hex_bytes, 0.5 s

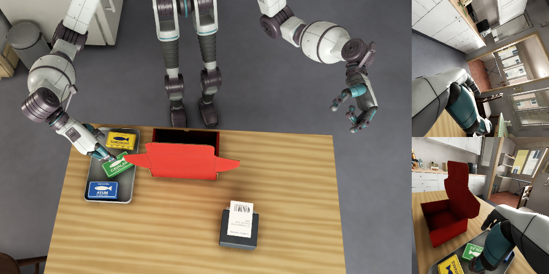R -331 1156 486, 38 92 12, 51 -10 -85, 55, tips 22 6 153, 22 108 154, 9 54 93. L 435 1002 518, -71 -5 -70, -65 -32 68, 47, tips 22 -9 153, 22 -98 154, 8 -55 93. Camera 1295, 1 91 41, 100 -1 0

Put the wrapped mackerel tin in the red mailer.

78F8EDA5092E8EB7E58F48008008008017F78008017FA7EC8008007FF800800800C1A7F27B3800804855801800800800
